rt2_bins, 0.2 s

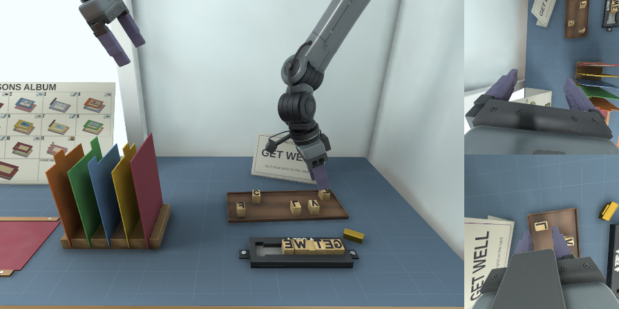R 191 -426 62, -7 -37 -93, -98 19 0, 42. L 372 2 372, 13 -45 -89, -88 36 -31, 94. Base. Camera -403 -20 442, 87 -25 -41, -28 -96 0

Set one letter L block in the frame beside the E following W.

0 127 125 121 128 128 128 142 128 128 128 128 128 128 0 128 128 128
